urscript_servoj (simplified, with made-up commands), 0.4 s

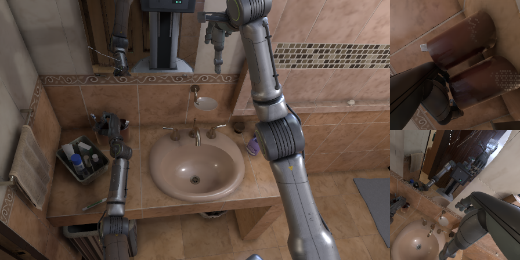R joints 126 12 28 14 -113 22, 710 -14 705, 0 0 -100, 100 0 0, 114, tips 18 -13 147, 25 124 148, 5 125 149, -15 125 145, -33 123 122. L joints 44 14 62 -43 -32 -26, 944 419 128, 54 83 -12, -84 53 -8, 12, tips 21 -34 128, 21 -77 129, 8 -52 88, -11 -48 79, -25 -46 71. Torso joints 610. Camera 48 201 1214, 59 -18 -79, -14 -98 12
right: servoj([2.1908, 0.2134, 0.4911, 0.2521, -1.9789, 0.3755])
right: rq_move(0)
right: set_thumb([0.018, -0.013, 0.147])
right: set_index([0.025, 0.124, 0.148])
right: set_middle([0.005, 0.125, 0.149])
right: set_ring([-0.015, 0.125, 0.145])
right: set_little([-0.033, 0.123, 0.122])
left: servoj([0.7685, 0.2453, 1.0849, -0.7546, -0.5525, -0.4593])
left: rq_move(227)
left: set_thumb([0.021, -0.034, 0.128])
left: set_index([0.021, -0.077, 0.129])
left: set_middle([0.008, -0.052, 0.088])
left: set_ring([-0.011, -0.048, 0.079])
left: set_little([-0.025, -0.046, 0.071])
set_torso([0.610])

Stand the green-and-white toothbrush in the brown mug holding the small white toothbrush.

right: servoj([2.1904, 0.2138, 0.4927, 0.2523, -1.9800, 0.3756])
left: servoj([0.7236, 0.1934, 1.3019, -0.6583, -0.6878, -0.5834])
left: rq_move(226)
left: set_index([0.022, -0.077, 0.129])
left: set_middle([0.008, -0.051, 0.087])
left: set_ring([-0.012, -0.047, 0.078])
left: set_little([-0.025, -0.047, 0.071])
